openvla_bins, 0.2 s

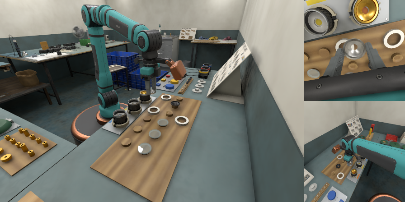R -3 -55 694, 3 87 49, 45 -45 77, 46. Camera 391, -2 -87 -49

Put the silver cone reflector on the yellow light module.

95 137 118 128 128 128 84
